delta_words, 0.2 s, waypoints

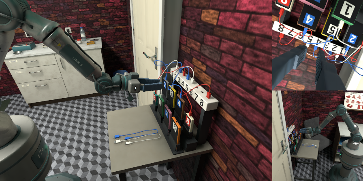R 78 352 634, 94 20 26, -28 8 96, 27. Base. Camera 1360, -3 52 85, 100 6 0

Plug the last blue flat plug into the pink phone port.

R left 34 down 36 near 17 tipnear 21 ccw 3 tipleft 11 open 5 B500500500
